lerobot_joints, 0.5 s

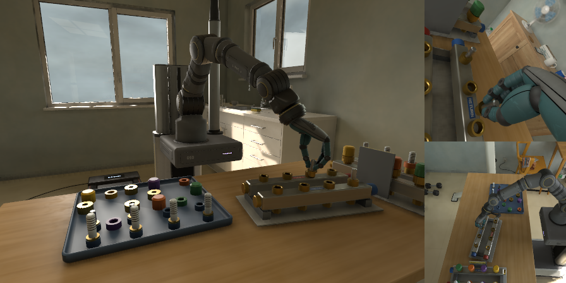R joints 6 39 18 81 12 29 -37, 611 126 124, -1 0 -100, 84 55 -1, 4, tips 13 31 105, 21 46 105, 6 48 105. Torso joints 573. Base. Camera 1050 -328 307, -90 39 -21, 39 92 0
{"j1.pos": 5.8, "j2.pos": 38.5, "j3.pos": 17.8, "j4.pos": 81.2, "j5.pos": 11.9, "j6.pos": 29.3, "j7.pos": -36.8, "grip.pos": 5, "thumb_x.pos": 12.8, "thumb_y.pos": 30.7, "thumb_z.pos": 104.5, "index_x.pos": 20.7, "index_y.pos": 46.4, "index_z.pos": 105.3, "middle_x.pos": 5.6, "middle_y.pos": 47.7, "middle_z.pos": 105.2, "t1.pos": 572.9, "forward.pos": 0.0, "left.pos": 0.0, "turn_left.pos": 0.0}

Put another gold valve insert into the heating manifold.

{"j1.pos": -3.3, "j2.pos": 43.4, "j3.pos": 13.4, "j4.pos": 74.3, "j5.pos": 8.7, "j6.pos": 28.9, "j7.pos": -28.8, "grip.pos": 0, "thumb_x.pos": 13.7, "thumb_y.pos": 41.5, "thumb_z.pos": 101.1, "index_x.pos": 19.2, "index_y.pos": 40.9, "index_z.pos": 103.3, "middle_x.pos": 5.2, "middle_y.pos": 42.1, "middle_z.pos": 102.7, "t1.pos": 573.0, "forward.pos": 0.1, "left.pos": 0.1, "turn_left.pos": 0.0}
